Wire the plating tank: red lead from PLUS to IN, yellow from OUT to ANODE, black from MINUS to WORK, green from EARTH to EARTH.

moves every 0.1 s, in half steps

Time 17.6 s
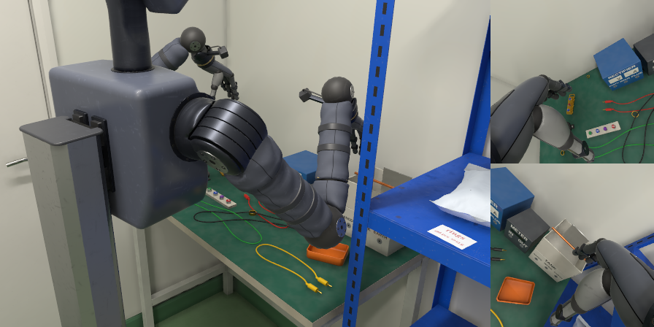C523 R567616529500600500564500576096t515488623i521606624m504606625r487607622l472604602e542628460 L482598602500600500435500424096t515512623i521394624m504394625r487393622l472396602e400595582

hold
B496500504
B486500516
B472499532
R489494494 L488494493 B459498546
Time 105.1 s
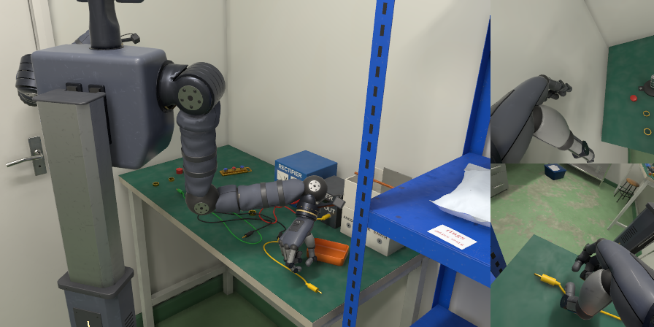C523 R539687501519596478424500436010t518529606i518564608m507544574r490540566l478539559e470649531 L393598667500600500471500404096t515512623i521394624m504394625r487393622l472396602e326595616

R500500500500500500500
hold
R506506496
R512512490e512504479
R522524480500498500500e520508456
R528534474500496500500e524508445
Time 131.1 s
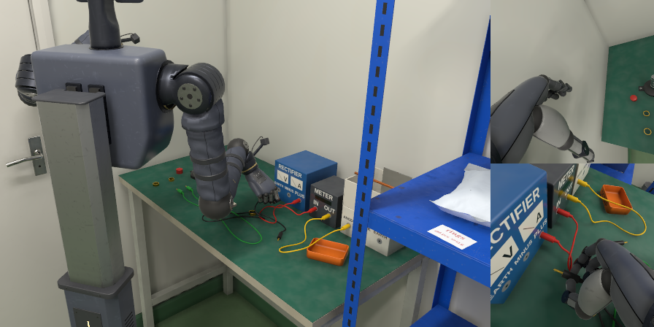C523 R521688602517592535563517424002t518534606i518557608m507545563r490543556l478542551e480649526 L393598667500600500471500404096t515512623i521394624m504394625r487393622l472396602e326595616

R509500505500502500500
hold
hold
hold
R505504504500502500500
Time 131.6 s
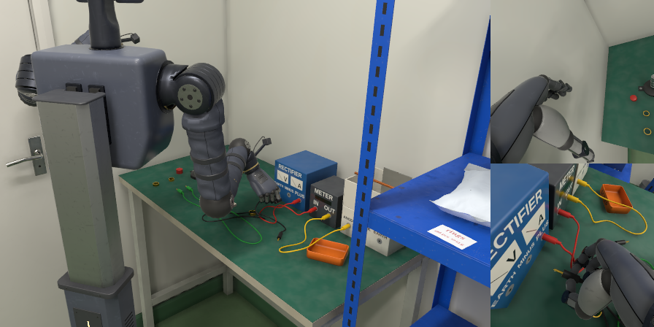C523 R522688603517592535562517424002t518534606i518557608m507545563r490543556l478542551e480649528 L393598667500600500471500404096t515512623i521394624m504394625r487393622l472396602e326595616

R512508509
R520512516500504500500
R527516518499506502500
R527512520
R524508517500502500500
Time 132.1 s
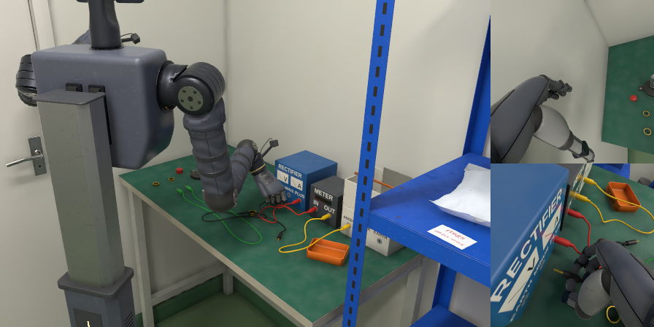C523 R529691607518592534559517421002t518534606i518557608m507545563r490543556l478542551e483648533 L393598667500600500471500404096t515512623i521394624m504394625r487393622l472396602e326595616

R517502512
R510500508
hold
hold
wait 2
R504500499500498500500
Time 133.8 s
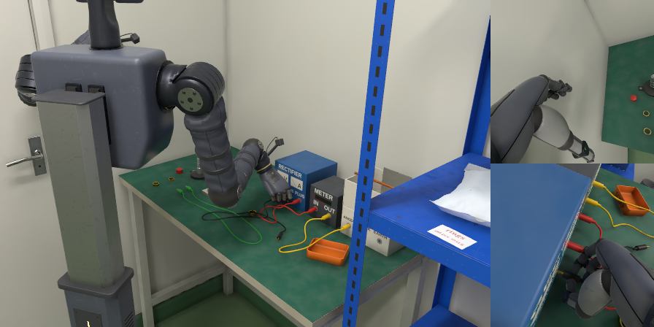C523 R533691610518592534560517422002t518534606i518557608m507545563r490543556l478542551e486646537 L393598667500600500471500404096t515512623i521394624m504394625r487393622l472396602e326595616

Rt501511495i502490494
Rt502514493i503487492
R503498503500498500500t503520488i504482487
R505496504501498498500t503521488i504480486
R510496508501506498500t503521488i505480486
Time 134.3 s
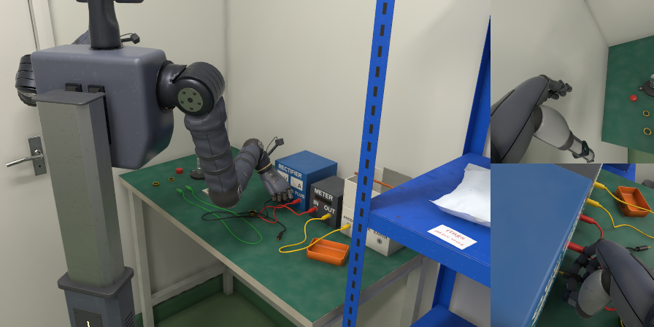C523 R534691611518592534560517422000t518536605i519557607m507545563r490543556l478542551e486646537 L393598667500600500471500404096t515512623i521394624m504394625r487393622l472396602e326595616

R512498513497514501500
R515498516497520503500
R519498518497522501500
R523498519499522502500
R523498519499522502500
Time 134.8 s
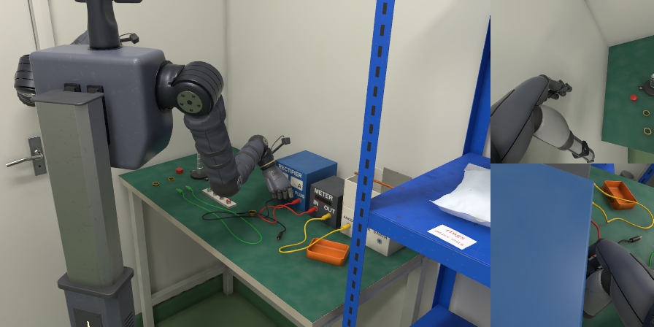C523 R536691613522594528544516412000t513537605i519557607m507545563r490543556l478542551e486643547 L393597667500600500471500404096t515512623i521394624m504394625r487393622l472396602e326595616

R525498520499516502500
R525498520500510500500
hold
hold
hold
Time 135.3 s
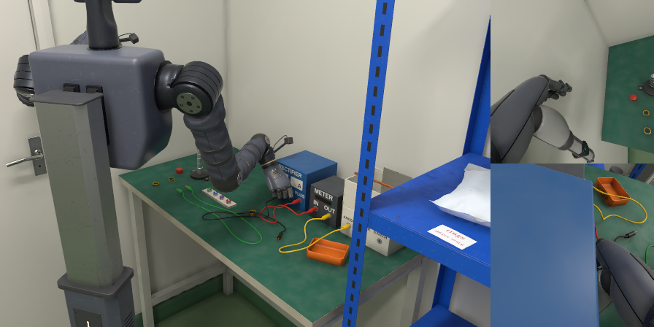C523 R537691613523594526538516409000t510538604i519557607m507545563r490543556l478542551e487641551 L393597666500600500471500404096t515512623i521394624m504394625r487393622l472396602e326595616

R524498517500504500500
R527498520500506500500
R527498520500504500500
hold
hold
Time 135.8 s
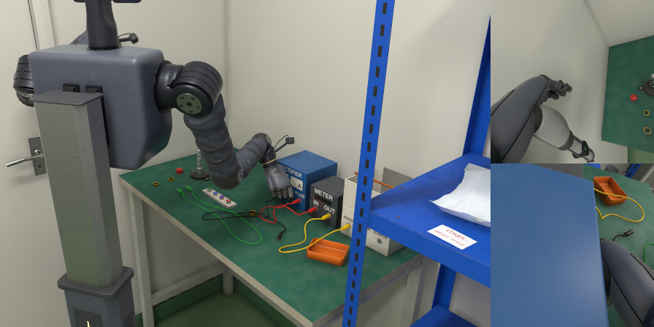C523 R537691614523594524535515407000t509538603i519557607m507545563r490543556l478542551e487640553 L392597666500600500471500404096t515512623i521394624m504394625r487393622l472396602e326595616

R517498512503490499500
R511498506503478497500
R504498501503474497500e505516462
R499498497503474497500
R496498494505472498500t508519488
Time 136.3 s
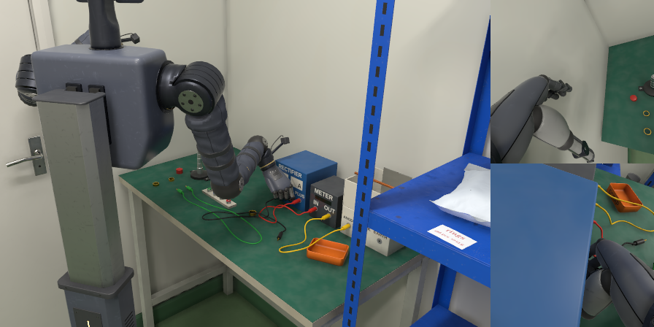C523 R536691613521593531552516416000t513537605i519557607m507545563r490543556l478542551e487644545 L393598667500600500471500404096t515512623i521394624m504394625r487393622l472396602e326595616

R494498494505470498500
R492498493503480499500t505519488i504481487
R490498492i505480487
R493500495t505521486i505479485
R494500498t504521486
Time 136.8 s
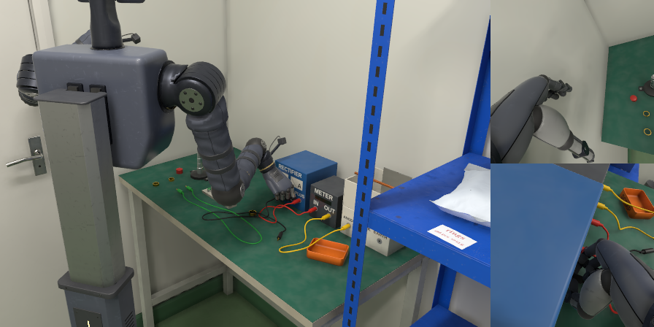C523 R536691613517592535562517423000t515536605i518557608m507545563r490543556l478542551e487646539 L394598668500600500471500404096t515512623i521394624m504394625r487393622l472396602e326595616

hold
hold
hold
hold
Rt502511494i503488494
Rt501500500i500499500
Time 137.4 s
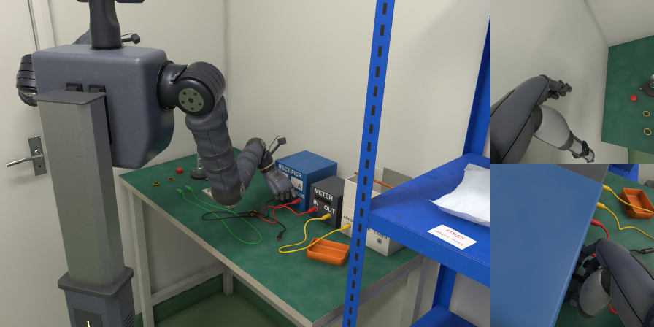C523 R536691612517592535562517423001t516536606i523557609m507545563r490543556l478542551e487646539 L394598667500600500471500404096t515512623i521394624m504394625r487393622l472396602e326595616

Rt500498500i499501500
Rt499498499i496502499
R498500499t499497501i499503499
Rt500494500i499507499m500499503r500499502l500499501
Rt501494501i498507499m500499506r500496504l501497503
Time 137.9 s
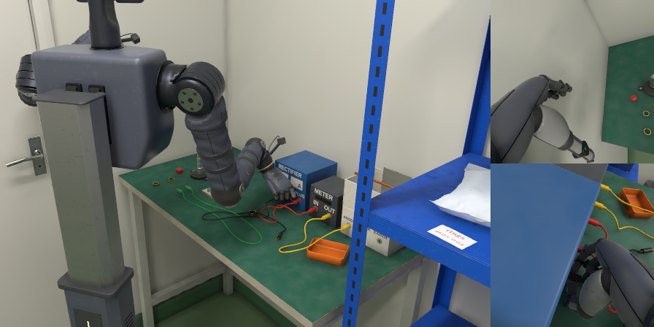C523 R535691612517592535562517423009t515529606i519563608m507544564r490543557l478541551e487646538 L393598667500600500471500404096t515512623i521394624m504394625r487393622l472396602e326595616

Rt502498500r500499505l500499504
Ri498504500m500500506r500499503l500499503
R501502498500500500500m500500505r500501504l501499505
R501498496m500499505r500500504
R501490496l501500504
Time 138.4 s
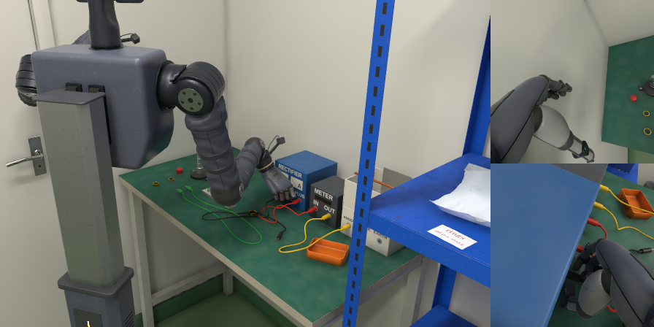C523 R535690612518592535562517423011t517529607i517567607m507543573r490541564l479539558e487646538 L393598667500600500471500404096t515512623i521394624m504394625r487393622l472396602e326595616

R498474495500500500500r500500502
R492456493i500499501
R478438484499500497500i500498500r500499501
R461424471495500496500r500499501e493506483
R450418463493500495500i500498500e488506485
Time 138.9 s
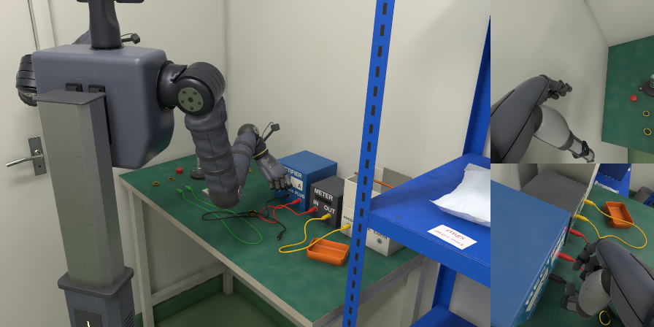C523 R529674607520592533563514423011t517529607i517566608m507543574r490540566l479539560e486647536 L393598667500600500471500404096t515512623i521394624m504394625r487393622l472396602e326595616

R450418463492500493500i500499500e441506500
R456432467493500495500e409504512
R470454477495502496500e423500513
R484474486e456498510
R495490496498500499500e482498504
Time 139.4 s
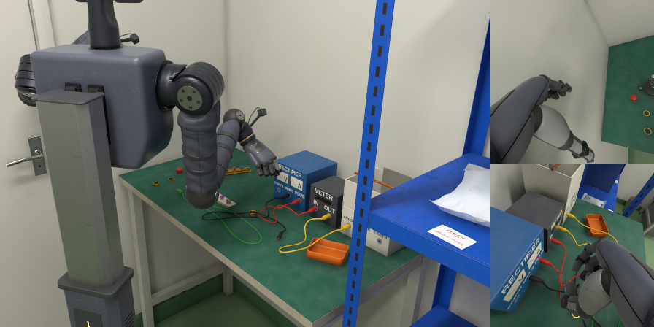C523 R521661600523593529563509422010t517529606i517565608m507543574r490540566l479539560e470647537 L393598667500600500471500404096t515512623i521394624m504394625r487393622l472396602e326595616

hold
hold
hold
R499494497500492500500i500499500
R502488494500482500500e520506480
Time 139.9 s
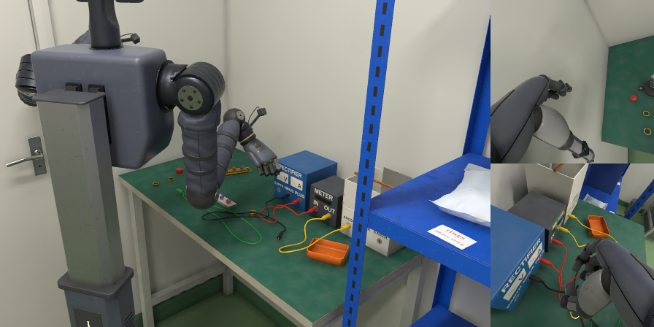C523 R521660600521593530566509425010t517529606i517565608m507543574r490540566l479539560e470647537 L393598667500600500471500404096t515512623i521394624m504394625r487393622l472396602e326595616

R505478487498468499500e536510464
R508470484498456499500e540510453
R509468482498450499500e540508448
R507466481498446499500e540504448
R506464483500444500500e542502449
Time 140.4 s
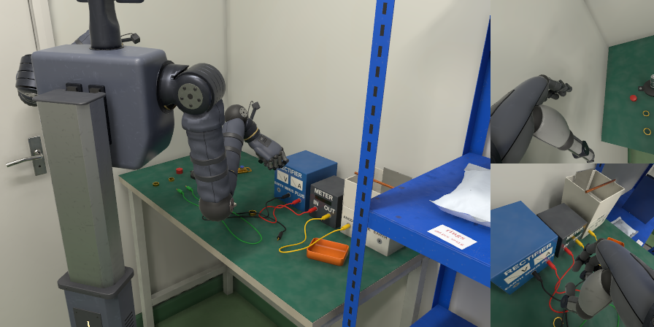C523 R522652596507594535592507461010t517529606i518565608m507543574r490540566l479539560e480650524 L393598667500600500471500404096t515512623i521394624m504394625r487393622l472396602e326595616

R509464482500446500500e545498452
R509466482498446499500e545494452
R509470482498446499500e545490452
R509476480500446500500e542488447
R510482478500446500500e540486442
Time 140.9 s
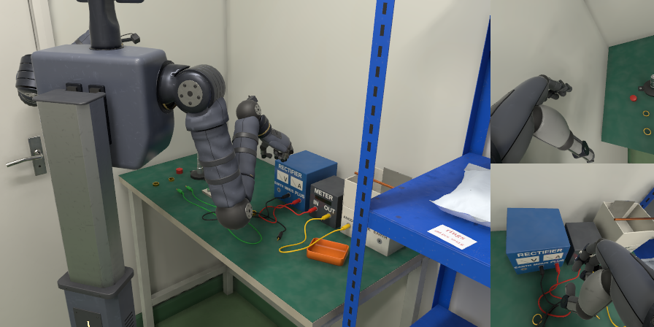C523 R524644591490594533599506513010t517529606i518564608m507543574r490540566l479539560e492648511 L393598667500600500471500404096t515512623i521394624m504394625r487393622l472396602e326595616

R509492476499446497500e536482434
R509500476499446497500e532478429
R509510474500446500500e527474425
R510518472500446500500e524470421
R509524474500446500500
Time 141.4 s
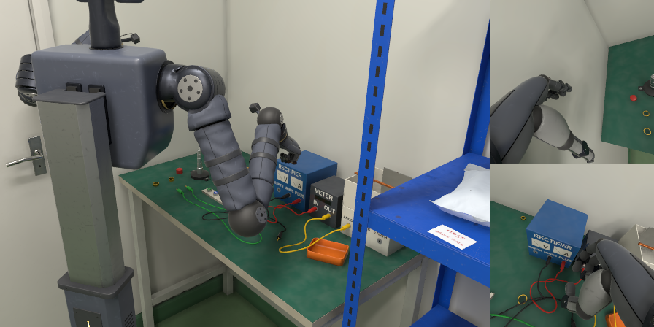C523 R526646583477595523580505560010t517529606i518564608m507543574r490540566l479539560e501641491 L393598667500600500471500404096t515512623i521394624m504394625r487393622l472396602e326595616

R508528477501446498500
R507530481503446499500
R506532483502446501500
R505536487500446500500
R504538489501446498500
